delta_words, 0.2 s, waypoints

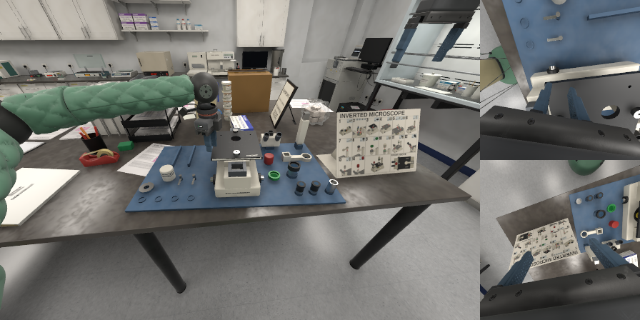R 509 39 542, 0 100 0, -100 0 -3, 110. L -110 327 526, 0 100 0, 31 0 95, 32. Base. Head -1 36. Camera 1416, 0 60 80, 100 0 0

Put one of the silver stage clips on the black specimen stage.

R right 0 tipaway 0 L left 23 down 7 away 3 ccw 26 B500500500
